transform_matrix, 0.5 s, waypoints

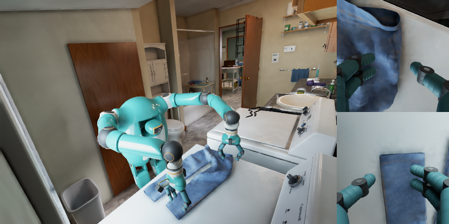R 607 -203 62, -1 0 -100, -100 3 1, 51, tips 0 -35 145, 12 33 147, -12 34 146. L 593 189 51, -2 1 -100, 91 42 -1, 52, tips 0 35 145, 12 -34 147, -12 -34 146. Base. Camera 972 -467 598, -76 56 -34, 62 78 -11
right matrix: -0.029 -1.000 -0.009 0.607 -1.000 0.029 0.001 -0.203 0.000 0.009 -1.000 0.062; gripper: 0.051; thumb: 0.000 -0.035 0.145; index: 0.012 0.033 0.147; middle: -0.012 0.034 0.146
left matrix: -0.420 0.907 -0.016 0.593 0.907 0.420 0.012 0.189 0.018 -0.009 -1.000 0.051; gripper: 0.052; thumb: 0.000 0.035 0.145; index: 0.012 -0.034 0.147; middle: -0.012 -0.034 0.146
base: 0.000 0.000 0.000

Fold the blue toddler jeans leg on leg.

right matrix: -0.029 -1.000 -0.008 0.609 -1.000 0.029 0.001 -0.202 0.000 0.008 -1.000 0.023; gripper: 0.052; thumb: 0.000 -0.036 0.145; index: 0.012 0.034 0.147
left matrix: -0.420 0.908 -0.015 0.593 0.908 0.420 0.012 0.189 0.017 -0.009 -1.000 0.019; gripper: 0.051; index: 0.012 -0.035 0.147; middle: -0.012 -0.033 0.146
